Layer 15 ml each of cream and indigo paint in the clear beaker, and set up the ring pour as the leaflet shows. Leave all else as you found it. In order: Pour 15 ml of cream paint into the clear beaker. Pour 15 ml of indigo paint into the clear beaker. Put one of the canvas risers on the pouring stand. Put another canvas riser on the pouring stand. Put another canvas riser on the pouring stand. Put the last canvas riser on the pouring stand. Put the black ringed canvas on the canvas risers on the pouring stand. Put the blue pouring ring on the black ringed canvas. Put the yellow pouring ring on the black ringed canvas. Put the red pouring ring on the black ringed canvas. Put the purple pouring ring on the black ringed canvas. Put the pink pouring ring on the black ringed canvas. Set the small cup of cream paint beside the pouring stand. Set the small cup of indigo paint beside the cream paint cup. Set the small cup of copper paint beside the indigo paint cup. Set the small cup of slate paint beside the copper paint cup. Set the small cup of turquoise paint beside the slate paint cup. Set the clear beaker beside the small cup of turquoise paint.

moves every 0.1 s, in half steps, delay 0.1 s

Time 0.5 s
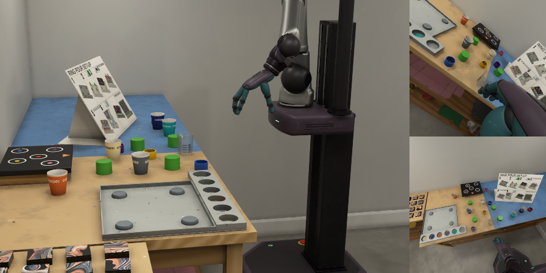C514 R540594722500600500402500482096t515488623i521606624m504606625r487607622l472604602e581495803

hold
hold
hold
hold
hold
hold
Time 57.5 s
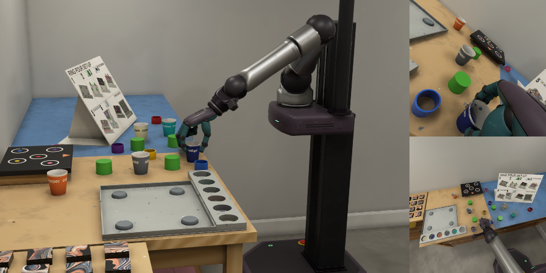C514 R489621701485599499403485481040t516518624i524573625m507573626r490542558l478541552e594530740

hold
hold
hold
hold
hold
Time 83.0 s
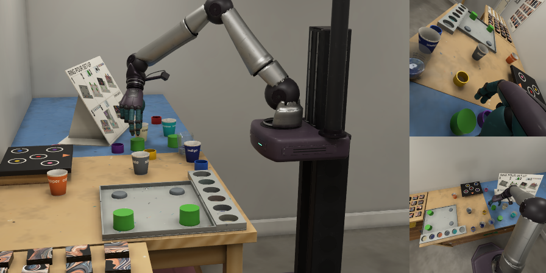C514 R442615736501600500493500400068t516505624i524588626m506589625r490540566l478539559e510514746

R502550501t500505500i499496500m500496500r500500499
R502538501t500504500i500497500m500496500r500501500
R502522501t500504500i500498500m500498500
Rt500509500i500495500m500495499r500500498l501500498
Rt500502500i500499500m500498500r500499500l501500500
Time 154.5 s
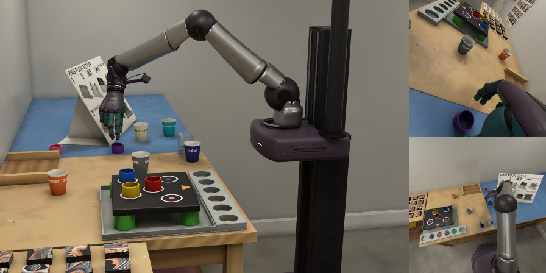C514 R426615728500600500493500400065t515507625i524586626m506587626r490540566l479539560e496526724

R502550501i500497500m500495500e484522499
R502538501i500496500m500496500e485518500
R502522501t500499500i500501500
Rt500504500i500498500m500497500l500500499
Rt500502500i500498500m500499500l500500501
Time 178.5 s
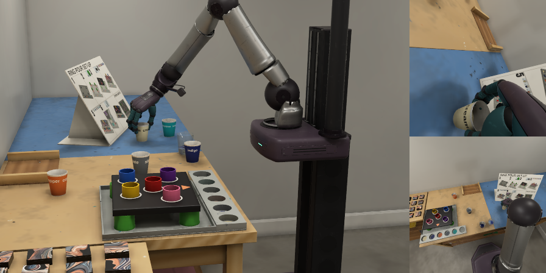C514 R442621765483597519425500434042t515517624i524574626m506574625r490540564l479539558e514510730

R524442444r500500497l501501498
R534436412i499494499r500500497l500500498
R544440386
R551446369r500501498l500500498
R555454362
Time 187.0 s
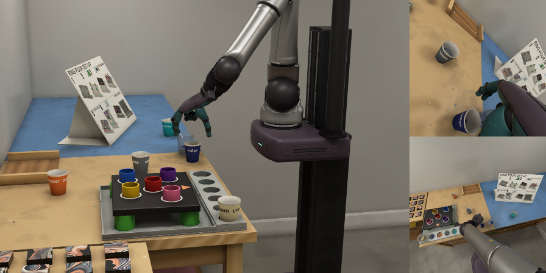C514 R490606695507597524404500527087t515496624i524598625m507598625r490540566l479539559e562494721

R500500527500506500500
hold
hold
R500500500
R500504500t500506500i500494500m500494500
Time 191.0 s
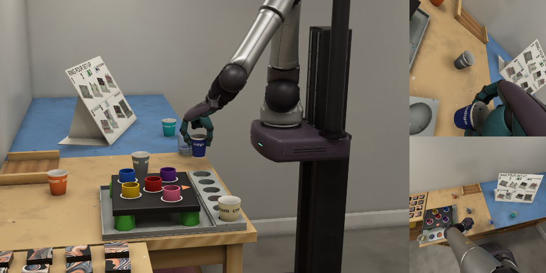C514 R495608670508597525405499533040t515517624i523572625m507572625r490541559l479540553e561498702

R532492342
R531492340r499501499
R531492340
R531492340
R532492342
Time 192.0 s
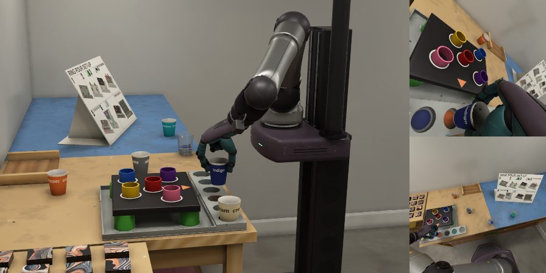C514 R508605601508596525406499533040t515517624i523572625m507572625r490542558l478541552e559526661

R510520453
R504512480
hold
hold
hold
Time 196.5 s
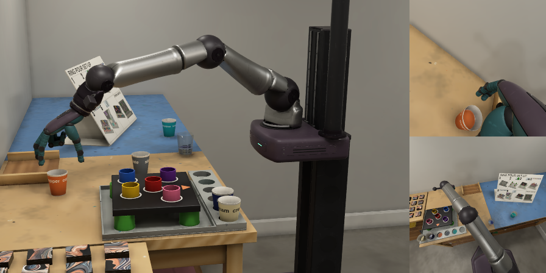C514 R402607623501600501402501482086t515496625i524598626m507597625r490540566l479539560e501542681

hold
hold
hold
R503516503t500511500i500489500m500490500
R505534504t500503500i500499500m500498500r500500499l500500499
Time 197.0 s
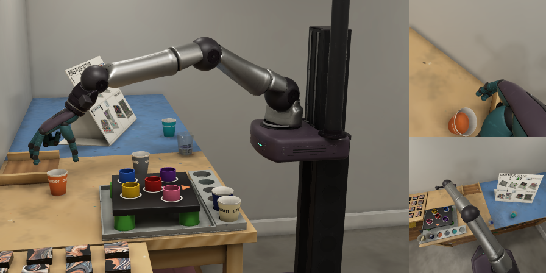C514 R400607625500600500402500480086t515496625i524598626m507597625r490540566l479539560e499543683

R505554504t500501500i500498500m500497500r500501500l501500500
R503560503t500502500i500497500m500496500r500500501
R503554503t500503500i500497500m500495500r500500501
R503542503i500497500m500496500
R501522503t500502500i500497500
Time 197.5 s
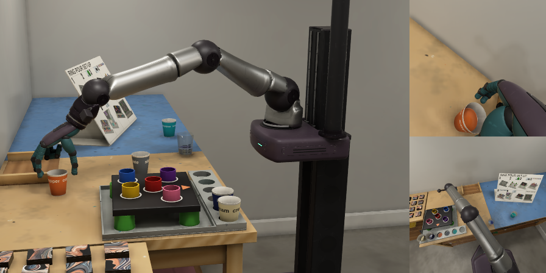C514 R400618625500600500402500481071t515503625i524590626m507589625r490540566l479539560e499546681

R501508503
R501500503t500502500
Rt500499500i500501500m500499500
Rt500504500i500499500m500497500r500500498l500500499
Rt500502500i500497500m500495500r500500499l499500500
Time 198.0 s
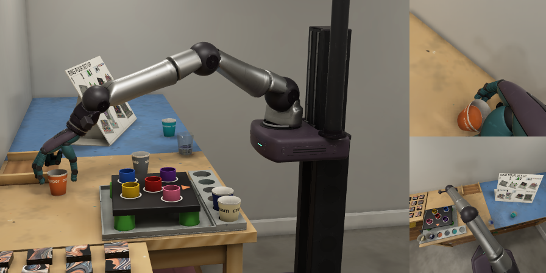C514 R400621625500600500402500481067t515505625i524588626m507587625r490540566l479539560e498547681

Rm500495500
Rt500502500i500496500m500495500r500500501
Ri500496500m500495500l501500500
Ri500496500m500495500
Rt500503500i500496500m500495500
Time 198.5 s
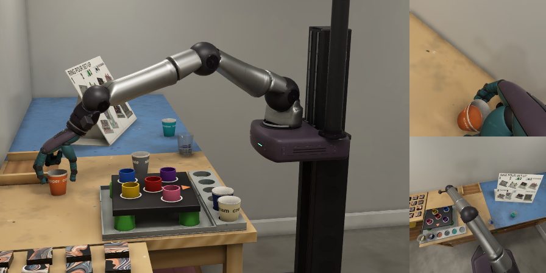C514 R400621625500600500402500481058t515508625i524583626m507580626r490540566l478539560e498547681

Ri500495500m500494500
Rt500503500i500495500m500494500
Rt500503500i500495500m500494500
Rt500504500i500494500m500494500
Rt500499500i500494500m500499500
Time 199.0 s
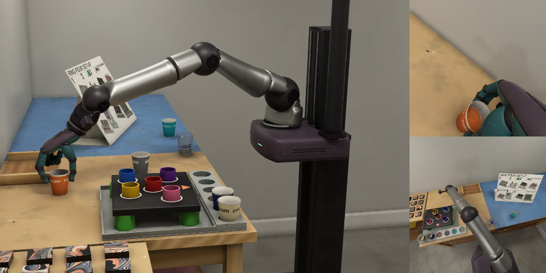C514 R400621625500600500402500481047t515511625i523576626m507572626r490540566l479539560e498547681

Ri500494499m500500499
Ri500493499
Rt500502499i500499499m500498499
Rt500508499i500498500m500496499r500500499l500500499
Rt500511499m500495499r500500497l500500497
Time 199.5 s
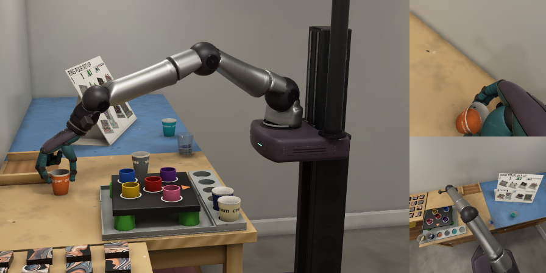C514 R400621625500600500402500481045t515509625i524569625m507570625r490540566l479539560e498547681

R503494503i499496499
R510472501i499495499m499495499r500500497l501500497
R521448498499500502500t501505500r500500497
R548422494i500497500r500500497l500501498
R579410489t501506500r500501498
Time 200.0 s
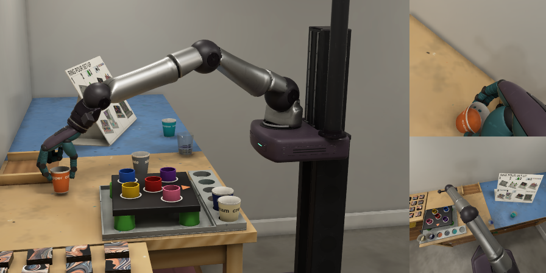C514 R401617625500600500402500481041t515512624i523568625m506568625r490540562l479539556e500544681

R608406483t500507500m500498500l500501499
R628410479i500497499m500497499r499501499
R641418477t500508499r499501499l500500499
R648426475i500496499m500496499r500501498l500500499
R653436474r500501498
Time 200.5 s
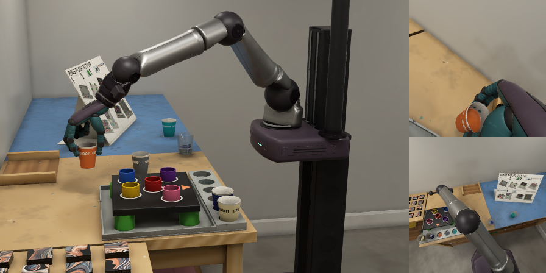C514 R423599621499600500402499481041t516512625i524568625m506568625r490541560l479541554e518523682

R654446475l500501499
R659458474t499508500
R661468475
R664478471
R662488471
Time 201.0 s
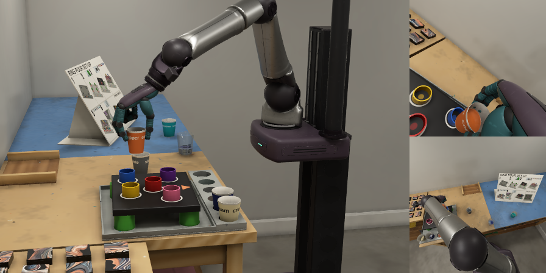C514 R457588615499600500402499481040t515513625i524568625m506568625r490542558l478541553e541508686

R662504471
R659518472
R653542474
R639562478t501505500i499498500
R608584483r500500501l501499501
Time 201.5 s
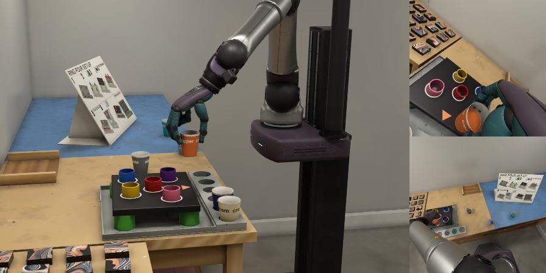C514 R491589608499600500402499481040t515513625i524568625m506568625r490542558l478541553e557504689

R573592489
R539582495
R517560499
R506534502
hold
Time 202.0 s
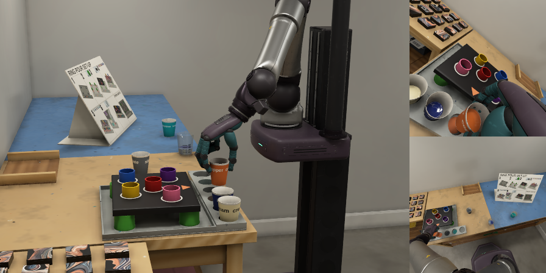C514 R507607605499600500402499481040t515512625i523568626m506568625r490542559l479540554e562507683

hold
hold
R496510501
R492522500
R491534501
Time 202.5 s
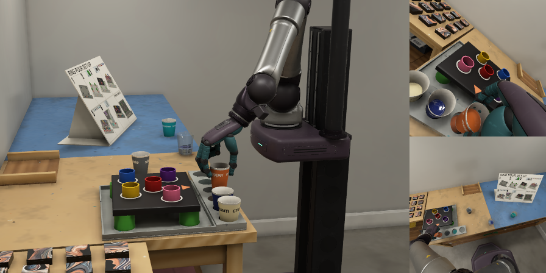C514 R507609605499600500402499481040t515512625i523568626m506568625r490542559l479540554e562508681

R496536501501500498500
R499536502
R499532502t499506499r500500501
R501526503
R501518503
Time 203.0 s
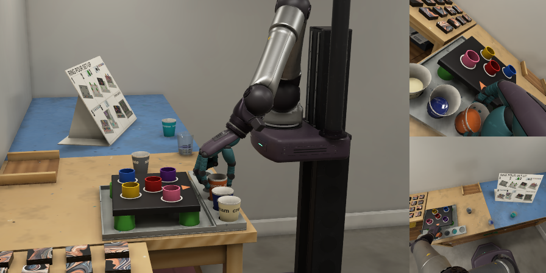C514 R506617605500600501402501481040t515512625i523568626m506568625r490542559l479540554e562511677

R501510503
hold
hold
hold
Rt500503500i500499500m500499500
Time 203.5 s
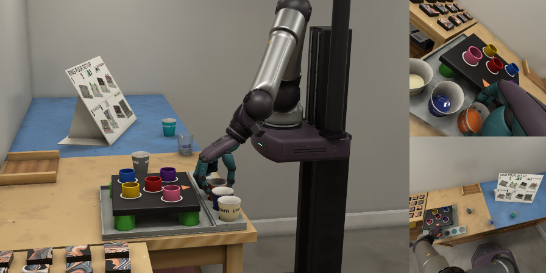C514 R506620605500600500402500481040t515512624i523568626m506568625r490542560l479540554e562512675

R499496502t500499500i500499500m500499500
Rt500498500i500502500m500502500
Rt500496500i500505500m500504500
Rt500491500i500516500m500517500r500499502l500500501
R501494503t500484500i500523500m500523500r500498503l500499503
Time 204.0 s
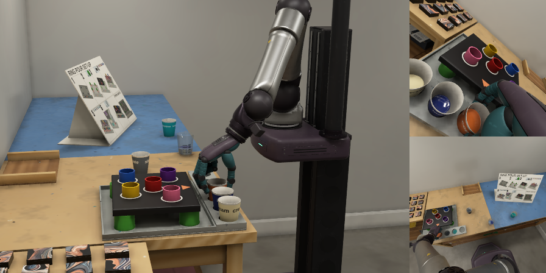C514 R506620605500600501402500481045t515510624i523570626m506570626r490542560l479540554e562512676

R499474510500502500500t500490500r500499504l500499504
R494452525500504500500t500499499i500509499r500499503l500499504
R481438561499512502500t500504500r500500502l500500502
R469442599499518502500r500500502l500500502
R457458631500524500500t500501500
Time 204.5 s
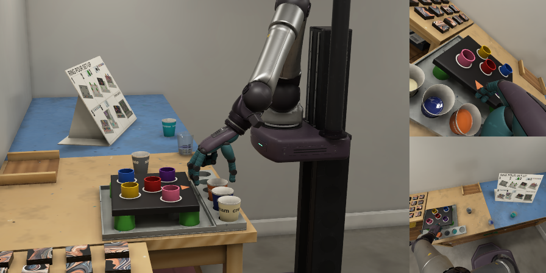C514 R505613609500600500401500483078t515500624i523593625m506592626r490540564l478539558e562508681

R451474646500526500500
R441488649500528500500l501500500
R432494646502528501500
R416496635502526501500
R400496626502526501500
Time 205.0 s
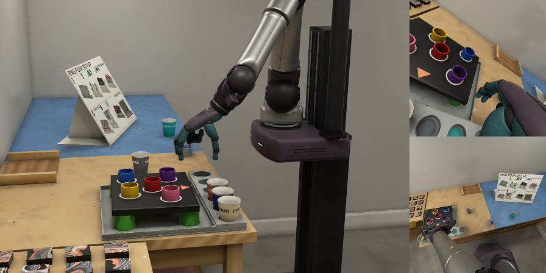C514 R493608639500600500400500502077t515501624i523593625m506593626r490540566l479539560e561500697

R385496609500526500500
R374496597500528500500
R368496582500528500500
R371496573499526502500
R392496559499520502500
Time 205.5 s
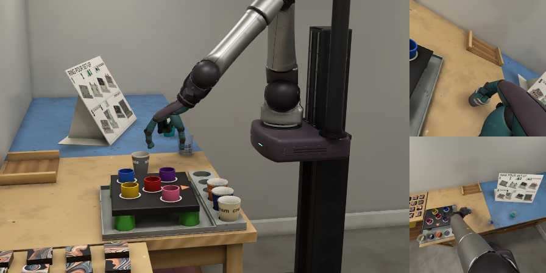C514 R468607662500600500403500522077t515501624i523593625m506593626r490540566l479539560e553500698

R419496546499514502500
R454496528
R481496513499504502500
hold
hold
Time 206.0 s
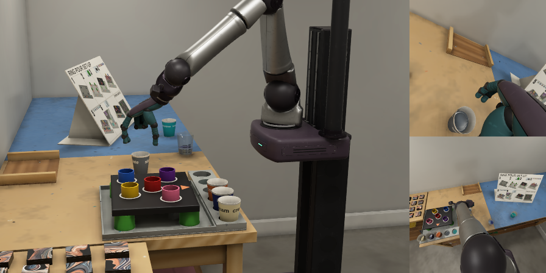C514 R451607671500600500405500532077t515501624i523593625m506593626r490540566l479539560e545503694

hold
hold
hold
hold
R502500501
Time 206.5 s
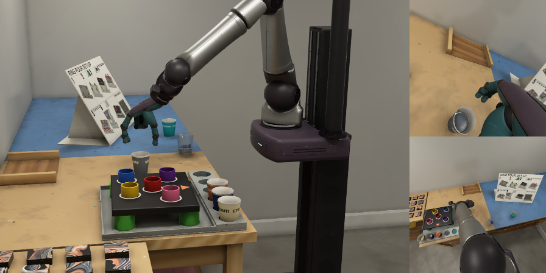C514 R452606671499600500406500533077t515501624i523593625m506593626r490540566l479539560e545503694

hold
hold
hold
R501518503t500506500i500494500m500495500
R499538502501500498500
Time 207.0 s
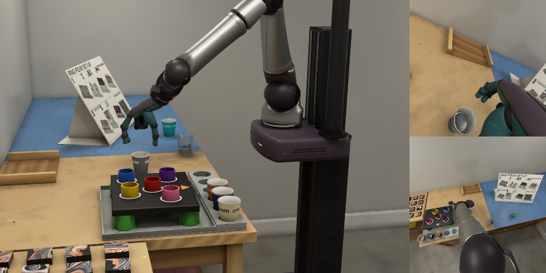C514 R452607670499600500406500533077t515501624i523593625m506593626r490540566l479539560e545503694

R499558502t500502500i500499500m500499500
R499562502t500505500i500498500m500498499r500500499l500500499
R503554503t500501500i500499500m501500500r500500501l500499500
R503540503t500505500i500497500m500497500r500500499l500500499
R503522503t500499500i500499500m500499500r500500501l500500501
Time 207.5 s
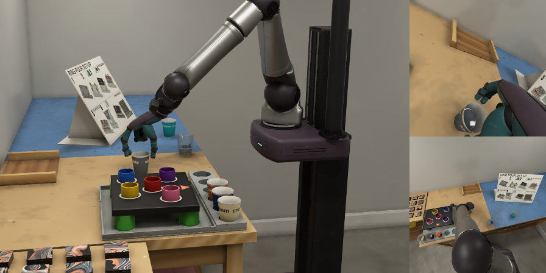C514 R451616670500600500406500533066t515507624i523588625m506588625r490540565l479539559e541508687

hold
R501502503
hold
hold
Rt500505500i500495500m500495500
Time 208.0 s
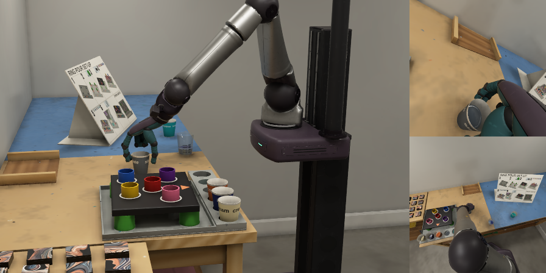C514 R452621670500600500406500533065t515507624i523586625m506587625r490540566l479539560e540509685

hold
Rt500505500i500495500m500495500
Rt500504500i500495500m500495500
Rt500504500i500495500m500495500
Rt500504500i500495500m500495500
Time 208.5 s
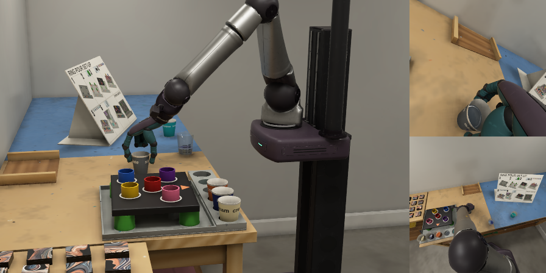C514 R452621670500600500406500533054t515512624i523581625m506582625r490540566l479539560e540509685

Rt500504500i500495500m500495500
Rt500504500i500495500m500495500
Rt500499500i501500500m500498500
Rt500504500i500499500r500500499l500500499
Rt501508499i500498499m500498499r500500497l500500497
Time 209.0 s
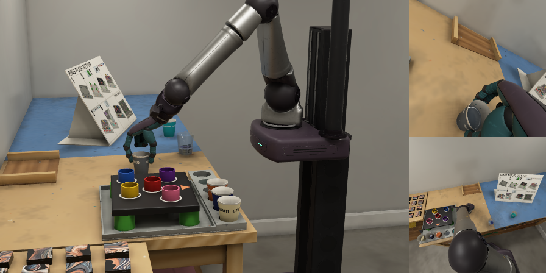C514 R451621670500600500406500533044t515515624i524574625m506575625r490540566l479539560e540509685

Rl501500497
R504486501t500508499i500496499m500496499r500500497
R509466499r500500497l501501497
R528446492499498502500r500500497e530470537
R558436482i499496500r500500497l500500498e550462547
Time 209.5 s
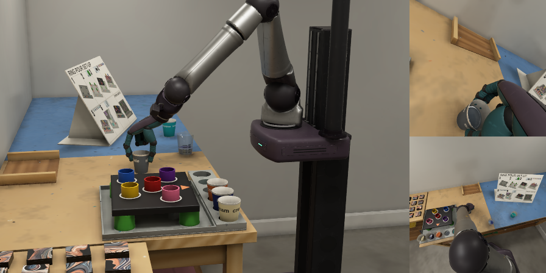C514 R452619670500600500406500533042t515517624i524574625m506575625r490540562l479539556e541508687

R592442472r500500497l500500498
R622458465
R636474454
R639482443t501507499r499501499l500501499
R630486425
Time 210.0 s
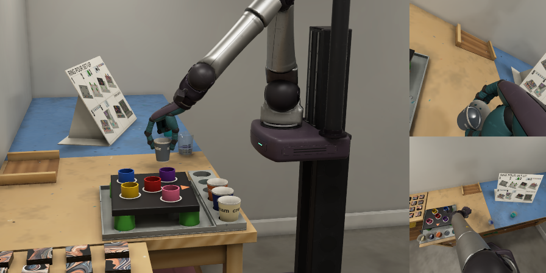C514 R471608664499600500405499532041t515518624i524574625m506574625r491540559l479540553e555500697

R617488406
R600488388r500502499
R581490372
R565494371
R552500378
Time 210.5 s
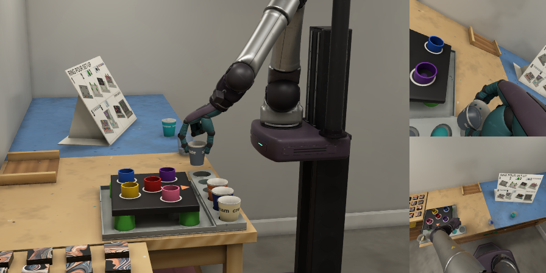C514 R495605643499600500405499532041t515518624i524574625m506574625r490542557l478541552e563500695

R540510404
R530522432
R516522463
R507516483
hold
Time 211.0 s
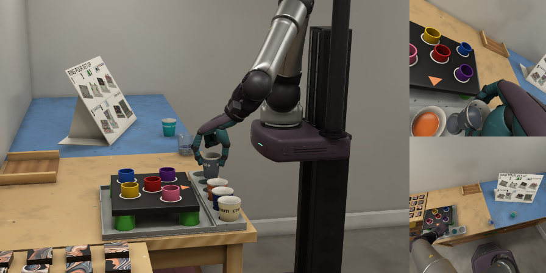C514 R504608623499600501405499532041t515518624i524574625m506574625r490542557l479541552e565507682

hold
hold
R501510503
R502522501
R502534501
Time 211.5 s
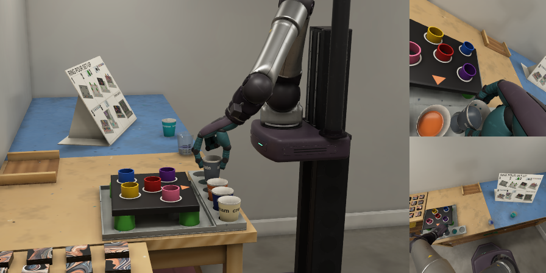C514 R504609622500600500405500532040t515518624i524574625m506574625r490542557l478541552e564508681

R500536500497500501500
R499536502
R499530502
R501526503
R501518503
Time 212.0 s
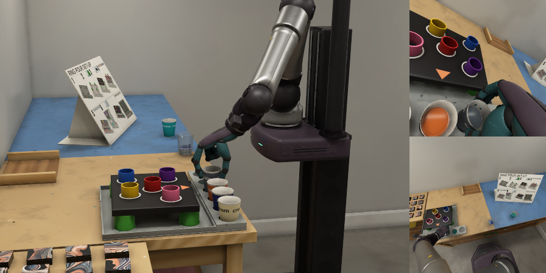C514 R504616621499600499405499532040t515518624i524574625m506574625r490542557l479541552e565510677

R501510503
hold
hold
hold
Rt500504500i500498500
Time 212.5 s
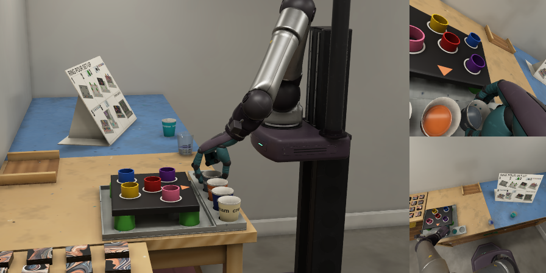C514 R504620622499600499405499532040t515518624i524574625m506574625r490542557l479541552e565511676

R501496503t500501500i500499500m500499500
Rt500499500i500501500m500501500
Rt500497500i500503500m500504500
Rt500495500i500505500m500505500
R501494503t500484500i500516500m500516500r500499504l500499503
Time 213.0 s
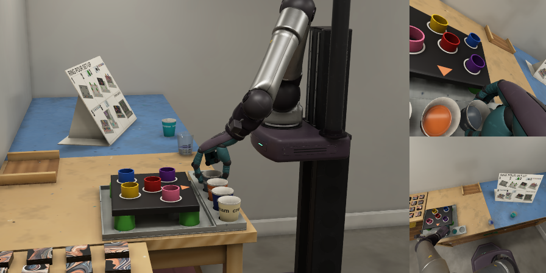C514 R504619622499600499405499532044t515516624i524575625m506576625r490542557l479541552e565511676

R500472506t500482500i500519500m500519500l500499504
R498446514502502501500t500487500l500499502
R489414541503506499500r500500502l500500502
R484400572505510497500i500502500r500500502
R474408611506514495500
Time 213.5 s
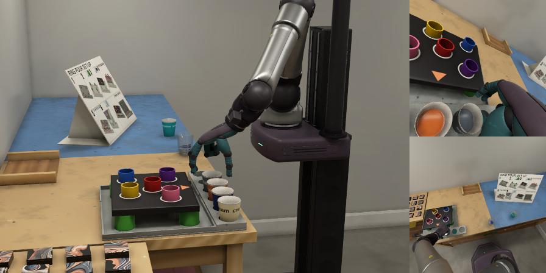C514 R504614623499600500405499533082t515498624i524595626m506596625r490541561l478540556e565508681

R467432640506516495500r500500502l501500502
R462462658508516496500r500500502
R461482666508516496500
R461498666508514494500r500499501l500500501
R460506668508514494500r500499501
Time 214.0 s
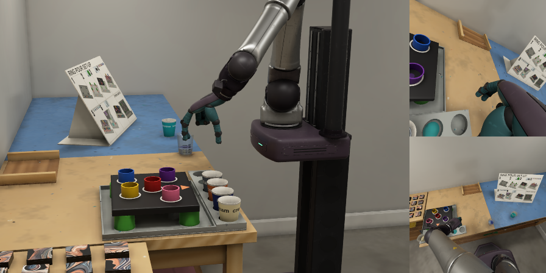C514 R497598653502600504410500543084t515497624i524596626m506596625r490541564l479540558e563498703

R460510668508516496500r500499501l500499501
R460510668508516496500
R462510668508516496500
R460510668508514496500
R463512667508514496500
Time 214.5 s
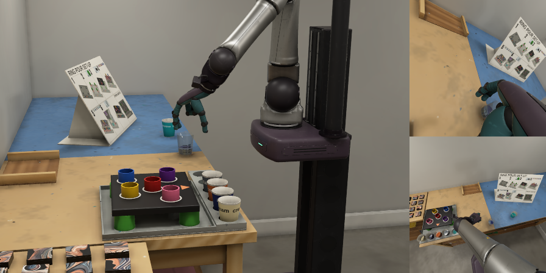C514 R488600689507599508415502553084t515497624i524596626m506596625r490540566l478539560e562494720

R460512668508516496500
R460510668508516496500
R460510668508516496500
R460510668508516496500
R460512668508516496500e458508445
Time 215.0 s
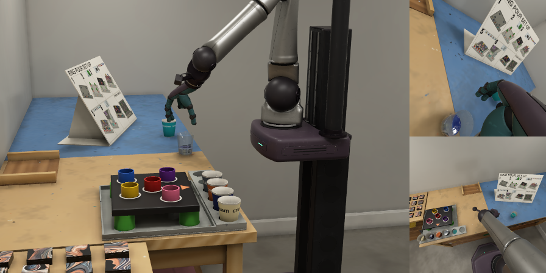C514 R479603725512599512422502563084t515497624i524596626m506596625r490540566l478539560e562494724

R459510667507516498500e437514434
R459510667509514499500
R459508665509514499500
R462508658508514496500
R467508632507512498500
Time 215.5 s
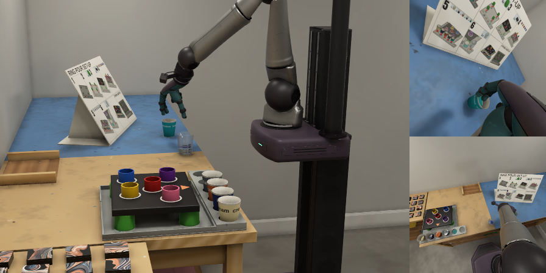C514 R471605761517597515430501571084t515497624i524596626m506596625r490540566l478539560e548497713

R475506601504508499500
R484504558504504501500
R492500527
hold
hold
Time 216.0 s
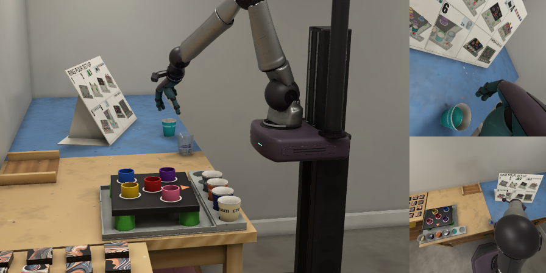C514 R466606782520597517434500575084t515497625i524596626m506596625r490540566l478539560e533501714

R502500501
R502504501t500504500i500495500m500495500
R502520501i500491500
R501540498t500504500i500496500m500495500
R501558498t500504500i500496500m500495500
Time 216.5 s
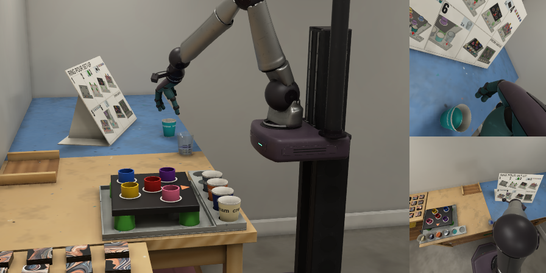C514 R466607782519597517434500575076t515500625i524591626m506593625r490540566l478539560e532501713

R500564500t500504500
R501556503t500504500m500497500
R503542503m500498500
R504524501t500506500i500497500m500496500r500500498l501501498
Rt500502500i500499500m500499500r500500501l501500500
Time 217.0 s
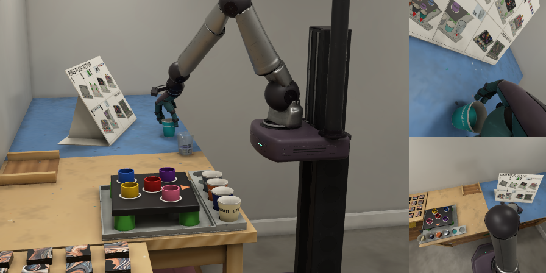C514 R466619782519597517434500575067t515506625i524587626m506587625r490540566l478539560e522507710

Rt500499500m500501500r500500501
Rt500498500i500501500l500500501
hold
Rt500504500i500496500m500495500
hold
